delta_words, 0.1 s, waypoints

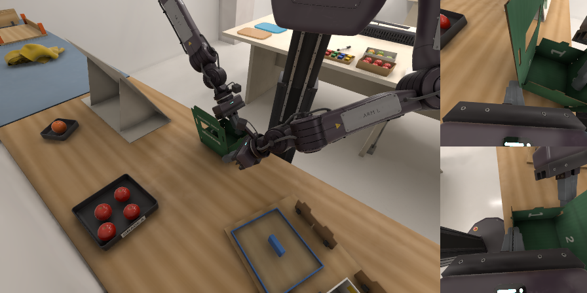R 84 527 635, 45 77 -46, -71 0 -71, 1. L 33 534 502, -63 71 32, 45 0 89, 0. Base. Camera 1373, 1 69 72, 100 -2 0

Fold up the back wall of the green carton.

R near 1 tipaway 0 close 1 L right 5 away 6 tipright 1 open 1 B500500500
